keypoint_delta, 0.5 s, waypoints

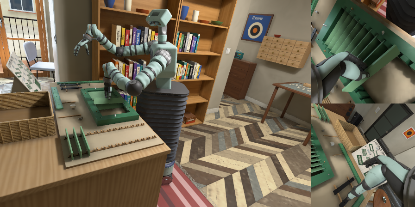R -509 300 1406, 0 100 0, -61 0 -79, 81, tips 13 -10 103, 18 89 104, 3 90 105. L -248 520 1156, 26 78 -56, 47 -61 -64, 1, tips 12 -32 105, 21 -45 106, 5 -47 105. Base. Camera 600, 5 40 91, 99 -13 0

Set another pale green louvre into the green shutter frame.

R500500500t500500500i500500500m500500500 L505508496497502503502496497t503486495i498508497m500506497 B500500500
